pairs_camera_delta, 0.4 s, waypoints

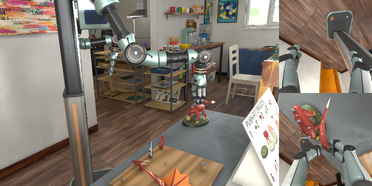R 290 44 1142, -1 94 34, 31 32 -89, 1, tips 0 -10 144, 12 9 146, -12 8 146. L -203 -148 1604, -19 96 22, 7 24 -97, 126, tips 0 75 145, 12 -74 147, -12 -74 147. Base. Camera 1323, -3 -96 -29

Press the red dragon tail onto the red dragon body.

R: position x=+63 y=-56 z=+108 rotation rx=-3.0 ry=+0.8 rz=-2.4 grip=-1 thumb thumb_x=+0 thumb_y=+19 thumb_z=-11 index index_x=+0 index_y=-15 index_z=-7 middle middle_x=+0 middle_y=-13 middle_z=-7 | L: position x=+0 y=+0 z=+1 rotation rx=-0.1 ry=+0.0 rz=+0.0 index index_x=+0 index_y=+0 index_z=+0 middle middle_x=+0 middle_y=+0 middle_z=+0 | base forward=+0 left=+0 turn_left=+0.0
